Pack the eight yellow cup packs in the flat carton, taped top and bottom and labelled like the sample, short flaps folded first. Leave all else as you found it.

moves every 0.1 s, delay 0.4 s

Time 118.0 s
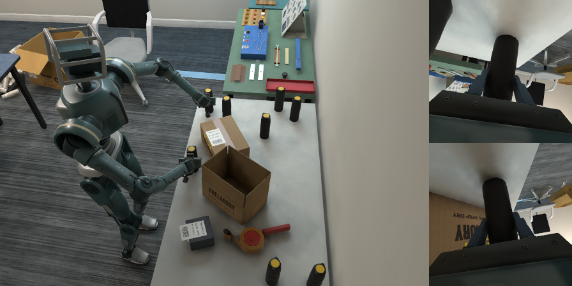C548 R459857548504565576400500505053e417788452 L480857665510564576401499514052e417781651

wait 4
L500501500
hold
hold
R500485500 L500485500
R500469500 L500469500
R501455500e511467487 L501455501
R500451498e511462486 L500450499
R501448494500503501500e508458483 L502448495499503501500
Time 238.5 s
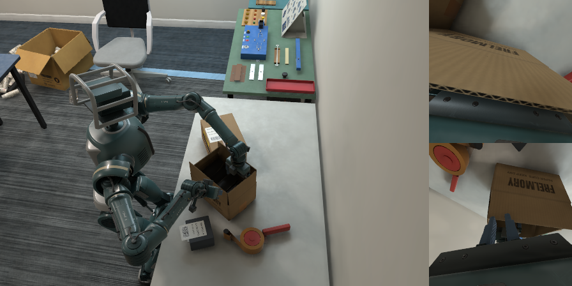C548 R493818465546577544415523548020e427769378 L516842501499600501569501428110e468762552

hold
R501500500
hold
hold
hold
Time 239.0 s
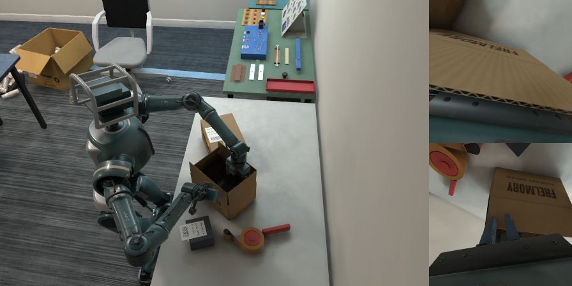C548 R493821465546578543415523548020e427770379 L516842501499600501569501428110e468762552

R500478499492493497480 L493480504500501500500
R503457498484486494500 L485460510500502500500
R516451499477479492500 L479448514
R531463498473476492500 L474452514500501500500
R546478498473475493500e537475527 L472456513
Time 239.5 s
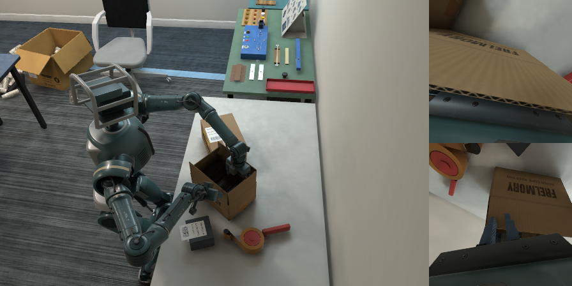C548 R494821465546578543415523548020e427770379 L516842501499600501569501428110e468762552

R552491498474476494500e538481531 L469460515
R555498498475477494500e537486534 L463473522
R556502497476477495500e535489537 L460491528
R557502497477477497500 L463509528
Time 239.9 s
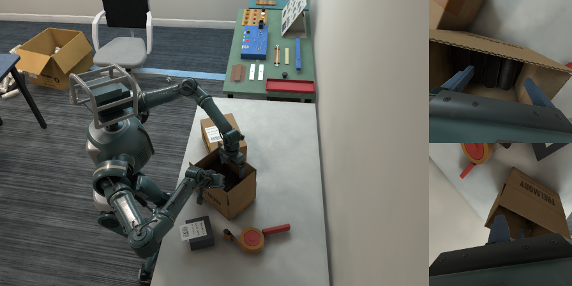C548 R500805464544584531410541515000e435762384 L508824505500600501568501426110e465747562

R555505497477477498500 L470523524
R545519497478478499500 L483538514
R532532497480480499500 L494548504
R517527497487487500500 L501547497
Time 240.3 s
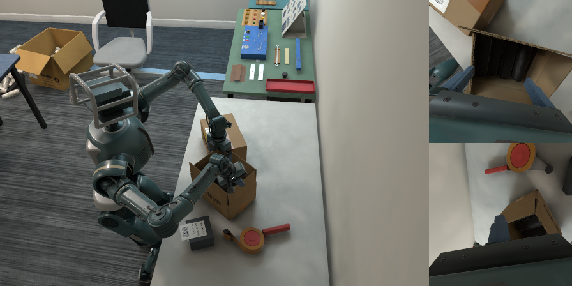C548 R522802464542589515416545469000e450755398 L493813514500600501568501426110e458734575

L504537495
L509520491
L512506486
R500501499 L515500483
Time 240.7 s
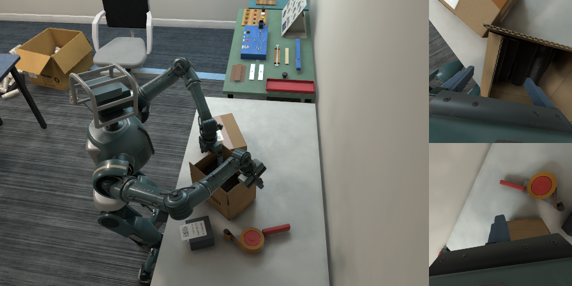C548 R540808463540592500432530433000e462756413 L485827520499600501568501427110e458737580

L516500482
L516500482
L516500483
L515500483
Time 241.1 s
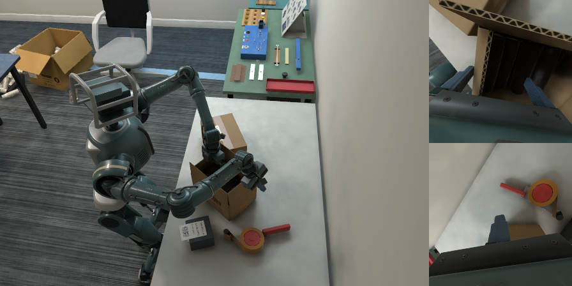C548 R542811463540591498436527428000e463757414 L488837517499600501568502426110e463743575

L514500484
L509500490
hold
hold
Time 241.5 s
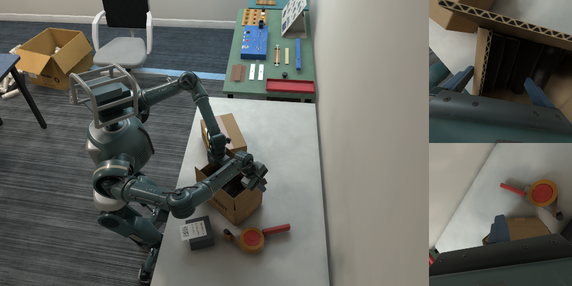C548 R542811463540591498436527428000e463757414 L495837510499600501568502426110e465747568

R506521494
R511542488500499500500e503518499
R508550490e504521500
R500538500e503515501
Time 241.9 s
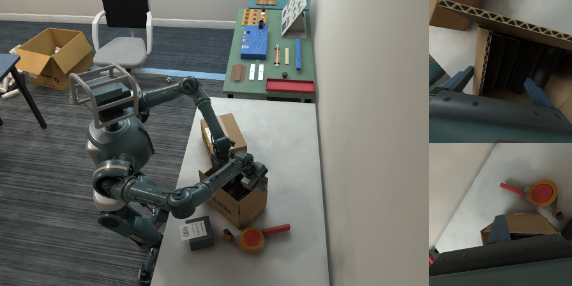C548 R542811463540591498435527428000e463757414 L498837505499600501568502426110e466749564

R487517514504500503500e501506500
R478499524508500506500
R477492525510500509500
R480498522511500510500
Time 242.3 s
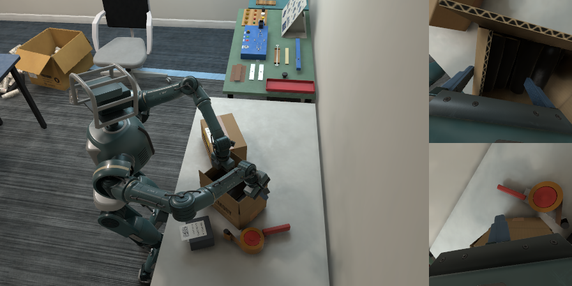C548 R545825459540592498436527428000e464763414 L498837505499600501568501426110e466749564

R484504517512500511500
R486507516512500512500
R486511515512499512500
R487516515512499512500 L501500499
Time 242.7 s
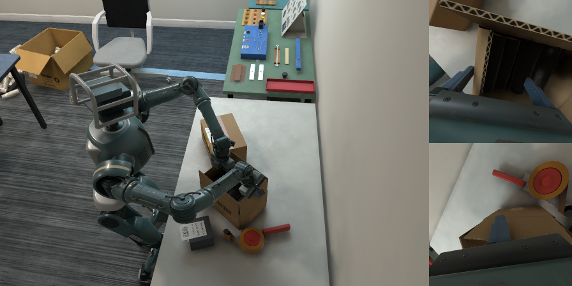C548 R537828467534594506434528430000e464765414 L498837505499600501568501426110e466749564

R489520511512500512500
R491522510513500512500
R494520507513500512500
R496517505511499511500
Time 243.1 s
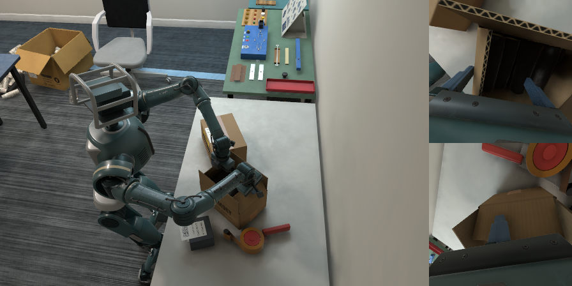C548 R532830473519596522429529435000e464769413 L498837506499600501568502426110e466749564

R497511503507499507500
R497508502
hold
hold
